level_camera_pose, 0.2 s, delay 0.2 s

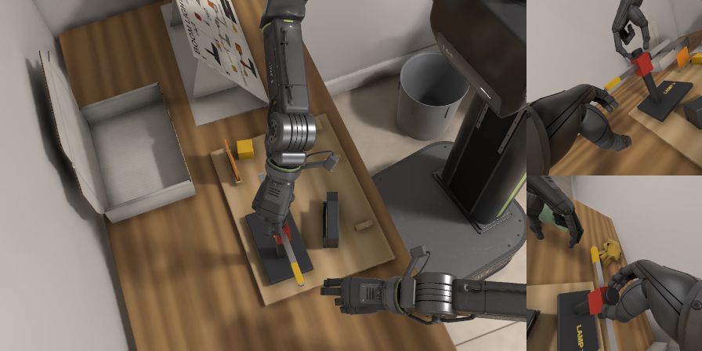R -45 1079 460, 1 100 3, -42 3 -91, 29, tips 12 18 104, 21 60 105, 5 60 105, -9 35 49, -19 35 43. L 70 1140 340, -30 92 24, 95 31 1, 52, tips 13 -7 104, 20 -71 105, 5 -72 105, -9 -34 55, -18 -33 50. Base. Camera 1289, -6 89 46, 100 7 0
R489770365501600503458503409029t500500500i500500500m500500500r500500500l500500500 L518785335470592524595531501052t500500500i500500500m500500500r500500500l500500500 B500500500

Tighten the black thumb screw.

R488770365500600501557501418022t501503501i499496500m500497500r501499507l501498507 Ll501500499
